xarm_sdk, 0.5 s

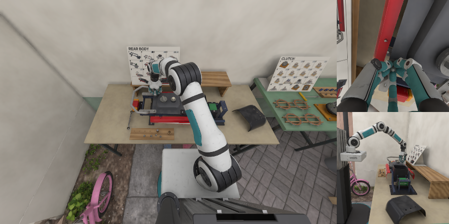R 671 297 192, 4 5 -100, -82 57 0, 15, tips 0 -14 147, 15 -5 147, 9 13 146, -9 13 146, -15 -5 146. Base. Head 0 57. Camera 13 189 906, 54 0 -84, 0 -100 0
arm.set_servo_cartesian([671.1, 297.2, 192.5, -180.0, 3.6, -124.9])
arm.set_gripper_position(79)
arm.move_thumb(0.0, -14.4, 146.9)
arm.move_index(14.9, -4.9, 146.8)
arm.move_middle(9.2, 12.6, 146.5)
arm.move_ring(-9.4, 13.0, 146.3)
arm.move_little(-14.9, -4.9, 146.3)
base.move(0.0, 0.0, 0.0)
head.move(0.1, 57.0)

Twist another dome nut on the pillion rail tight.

arm.set_servo_cartesian([671.1, 297.3, 192.5, -180.0, 3.6, -125.0])
arm.set_gripper_position(0)
arm.move_thumb(0.0, -3.5, 142.6)
arm.move_index(2.3, -0.6, 141.3)
arm.move_middle(2.0, 2.7, 141.4)
arm.move_ring(-2.9, 3.9, 141.8)
arm.move_little(-4.5, -1.2, 141.8)
base.move(0.1, 0.0, 0.0)
